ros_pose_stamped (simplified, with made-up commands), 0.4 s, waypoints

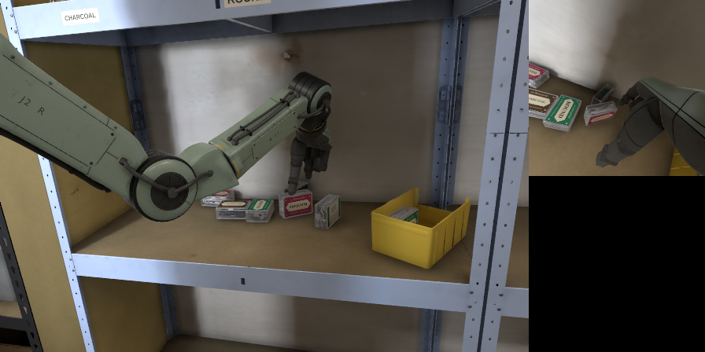R 680 -343 118, 3 20 -98, 98 -18 0, 73, tips 20 -6 149, 19 118 150, 8 52 89, -13 48 80. Camera -187 -482 397, 92 25 -29, 24 -97 -6
pose: {position: {x: 0.6795, y: -0.3426, z: 0.1182}, orientation: {x: -0.765, y: -0.636, z: -0.078, w: 0.067}}
gripper: {position: 0.0726}
thumb: {thumb_x: 0.0195, thumb_y: -0.0064, thumb_z: 0.1489}
index: {index_x: 0.0192, index_y: 0.1184, index_z: 0.1500}
middle: {middle_x: 0.0082, middle_y: 0.0522, middle_z: 0.0891}
ring: {ring_x: -0.0134, ring_y: 0.0484, ring_z: 0.0799}

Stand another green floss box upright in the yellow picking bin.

pose: {position: {x: 0.7150, y: -0.2017, z: 0.0891}, orientation: {x: -0.687, y: -0.715, z: -0.089, w: 0.095}}
gripper: {position: 0.0729}
thumb: {thumb_x: 0.0195, thumb_y: -0.0054, thumb_z: 0.1489}
index: {index_x: 0.0192, index_y: 0.1164, index_z: 0.1500}
middle: {middle_x: 0.0082, middle_y: 0.0521, middle_z: 0.0886}
ring: {ring_x: -0.0134, ring_y: 0.0484, ring_z: 0.0800}
